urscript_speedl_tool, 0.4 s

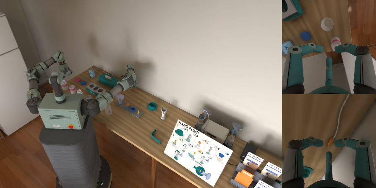R -74 1403 1683, 6 100 6, 73 -9 68, 33, tips 0 -25 133, 21 12 132, -22 12 132. L -713 1282 1697, 3 100 5, -44 6 -90, 34, tips 0 25 133, 22 -12 133, -22 -12 133. Base. Camera 1468, 1 67 75, 100 -1 0

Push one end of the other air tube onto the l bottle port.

speedl(in_tool([0.005, 0.033, 0.054, 0.00, 0.00, 0.00]), a=5) # right
rq_move(194) # right
set_thumb([0.000, 0.000, 0.000]) # right
set_index([0.000, 0.000, 0.000]) # right
set_middle([0.000, 0.000, 0.000]) # right
speedl(in_tool([0.000, 0.000, 0.000, 0.00, 0.00, 0.00]), a=5) # left
rq_move(194) # left
set_thumb([0.000, 0.000, 0.000]) # left
set_index([0.000, 0.000, 0.000]) # left
set_middle([0.000, 0.000, 0.000]) # left
set_base([0.000, 0.000, 0.000])
